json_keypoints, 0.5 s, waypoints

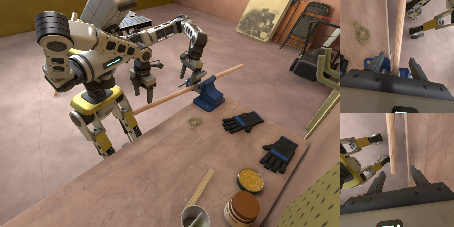R 310 -28 160, 0 0 -100, 99 -12 1, 68. L 382 232 145, -9 -22 -97, -90 43 -2, 68. Camera 766 -557 708, -37 63 -68, 83 55 6
{"right": {"points": [309.9, -27.4, 280.1, 266.7, -22.5, 159.9, 354.1, -32.8, 160.3]}, "left": {"points": [392.2, 258.2, 262.0, 342.3, 250.5, 144.6, 421.7, 212.7, 146.2]}}

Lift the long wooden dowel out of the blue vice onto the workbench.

{"right": {"points": [299.0, -15.8, 254.1, 259.5, -2.2, 133.9, 340.3, -28.6, 134.4]}, "left": {"points": [390.5, 262.3, 251.4, 340.5, 246.7, 135.4, 421.1, 219.9, 135.4]}}
